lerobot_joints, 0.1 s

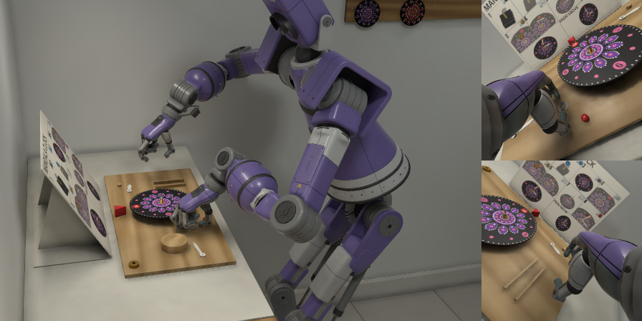R joints 48 74 -41 122 49 -52 35, 449 -277 87, 0 0 -100, 97 26 0, 34, tips 15 13 111, 15 81 112, 6 44 74, -10 40 66. L joints 57 32 -71 123 5 -91 74, 402 43 11, 0 0 -100, -100 0 0, 19, tips 16 -23 107, 17 -71 108, 6 -43 74, -10 -40 66. Torso joints 443. Base. Camera 727 1611 921, -26 -88 -40, -96 27 3
{"right_j1.pos": 47.7, "right_j2.pos": 74.4, "right_j3.pos": -40.6, "right_j4.pos": 122.5, "right_j5.pos": 48.5, "right_j6.pos": -52.2, "right_j7.pos": 34.9, "right_grip.pos": 36, "right_thumb_x.pos": 15.0, "right_thumb_y.pos": 12.8, "right_thumb_z.pos": 111.2, "right_index_x.pos": 15.4, "right_index_y.pos": 80.7, "right_index_z.pos": 112.0, "right_middle_x.pos": 6.3, "right_middle_y.pos": 43.7, "right_middle_z.pos": 73.9, "right_ring_x.pos": -9.8, "right_ring_y.pos": 40.2, "right_ring_z.pos": 65.7, "left_j1.pos": 56.6, "left_j2.pos": 31.8, "left_j3.pos": -70.8, "left_j4.pos": 122.8, "left_j5.pos": 5.3, "left_j6.pos": -91.1, "left_j7.pos": 73.8, "left_grip.pos": 20, "left_thumb_x.pos": 16.5, "left_thumb_y.pos": -22.9, "left_thumb_z.pos": 106.7, "left_index_x.pos": 16.9, "left_index_y.pos": -71.1, "left_index_z.pos": 107.7, "left_middle_x.pos": 6.2, "left_middle_y.pos": -43.5, "left_middle_z.pos": 74.4, "left_ring_x.pos": -9.9, "left_ring_y.pos": -40.1, "left_ring_z.pos": 66.1, "t1.pos": 442.9, "forward.pos": 0.0, "left.pos": 0.0, "turn_left.pos": 0.0}

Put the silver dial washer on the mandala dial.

{"right_j1.pos": 47.7, "right_j2.pos": 74.4, "right_j3.pos": -40.6, "right_j4.pos": 122.5, "right_j5.pos": 48.5, "right_j6.pos": -52.2, "right_j7.pos": 34.9, "right_grip.pos": 36, "right_thumb_x.pos": 14.9, "right_thumb_y.pos": 12.6, "right_thumb_z.pos": 111.2, "right_index_x.pos": 15.4, "right_index_y.pos": 80.5, "right_index_z.pos": 112.1, "right_middle_x.pos": 6.5, "right_middle_y.pos": 43.8, "right_middle_z.pos": 74.3, "right_ring_x.pos": -9.8, "right_ring_y.pos": 40.2, "right_ring_z.pos": 65.8, "left_j1.pos": 56.3, "left_j2.pos": 31.9, "left_j3.pos": -71.0, "left_j4.pos": 122.3, "left_j5.pos": 4.9, "left_j6.pos": -90.5, "left_j7.pos": 73.9, "left_grip.pos": 20, "left_thumb_x.pos": 16.6, "left_thumb_y.pos": -23.3, "left_thumb_z.pos": 106.0, "left_index_x.pos": 16.1, "left_index_y.pos": -70.8, "left_index_z.pos": 107.8, "left_middle_x.pos": 6.2, "left_middle_y.pos": -43.5, "left_middle_z.pos": 74.7, "left_ring_x.pos": -9.9, "left_ring_y.pos": -40.1, "left_ring_z.pos": 66.2, "t1.pos": 442.9, "forward.pos": -0.1, "left.pos": -0.1, "turn_left.pos": 0.0}
